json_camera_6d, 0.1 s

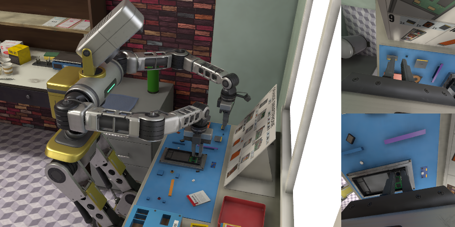R 110 167 1564, -2 85 53, 97 14 -20, 17. L 254 38 1729, -2 85 53, -33 49 -80, 17. Base. Camera 994, 2 -85 -53
{"right": {"position": [0.110, 0.167, 1.564], "rotation": [0.248, -0.507, 0.826, 0.969, 0.144, -0.202], "gripper": 0.017}, "left": {"position": [0.254, 0.038, 1.729], "rotation": [0.942, 0.191, -0.275, -0.334, 0.490, -0.805], "gripper": 0.017}, "base": [0.000, 0.000, 0.000]}

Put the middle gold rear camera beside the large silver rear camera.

{"right": {"position": [0.102, 0.159, 1.562], "rotation": [0.247, -0.508, 0.825, 0.969, 0.144, -0.202], "gripper": 0.017}, "left": {"position": [0.254, 0.038, 1.729], "rotation": [0.942, 0.191, -0.275, -0.334, 0.491, -0.805], "gripper": 0.017}, "base": [0.000, 0.000, 0.000]}
